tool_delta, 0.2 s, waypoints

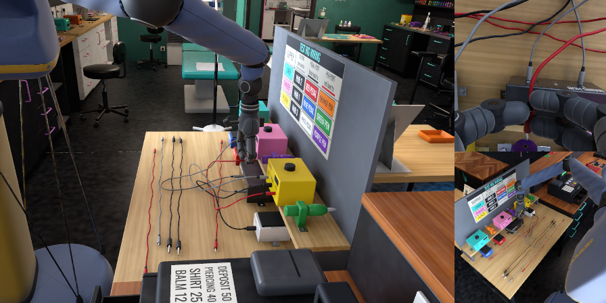R 94 551 1103, 3 100 1, -15 -1 99, 0, tips 0 -12 159, 15 8 161, -15 11 161. Base. Camera 1501, 2 43 90, 100 -5 0

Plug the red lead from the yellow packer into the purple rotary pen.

R498501500500500500500t500513492i500489493m500487493 B500500500
